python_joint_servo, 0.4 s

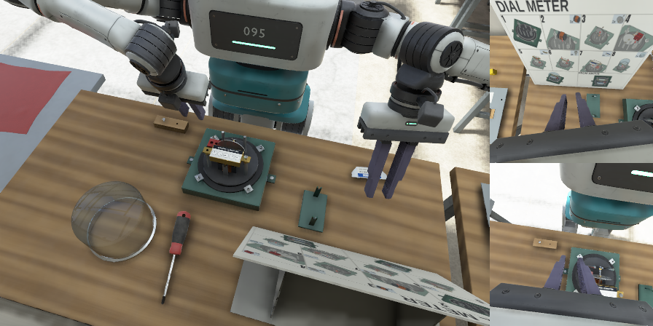R joints 123 34 -106 113 -43 89 73, 285 -114 1037, -37 2 -93, 3 100 1, 30. L joints 100 68 -68 125 -90 104 65, 422 303 1075, 38 6 -92, 16 -99 0, 22. Torso joints 337. Base. Camera 747 111 1586, -53 -11 -84, -22 97 1
right.servo_j([2.152, 0.599, -1.852, 1.973, -0.746, 1.550, 1.281])
right.gripper.move(0.030)
left.servo_j([1.740, 1.184, -1.188, 2.183, -1.571, 1.814, 1.129])
left.gripper.move(0.022)
torso.move(0.337)
base.move(0.000, 0.000, 0.000)

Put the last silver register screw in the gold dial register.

right.servo_j([2.208, 0.995, -1.925, 2.261, -0.834, 1.643, 1.222])
left.servo_j([1.742, 1.183, -1.188, 2.182, -1.571, 1.816, 1.130])
